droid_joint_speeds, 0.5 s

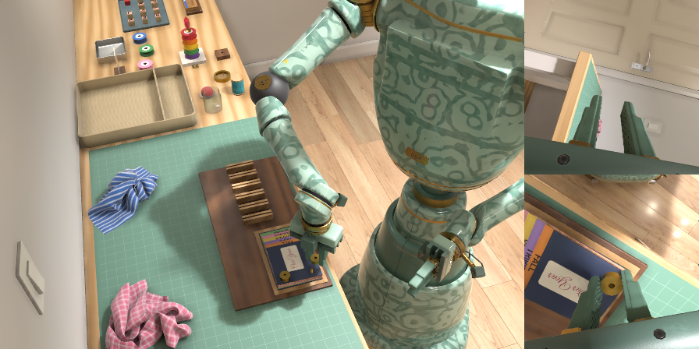R joints 65 18 -95 83 91 -89 -99, 427 -63 65, -2 0 -100, -25 97 1, 24. L joints -26 7 -23 97 -117 -35 45, 344 153 70, 99 1 -10, 10 0 99, 24. Torso joints 412. Base. Camera 1044 448 1125, -48 -53 -70, -70 71 -5

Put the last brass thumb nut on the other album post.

[0.00, -0.04, 0.02, -0.10, 0.01, 0.01, -0.07, 0.86, 0.00, 0.00, 0.00, 0.00, 0.00, 0.00, 0.00, 0.78, 0.000, 0.000, 0.000, 0.000]
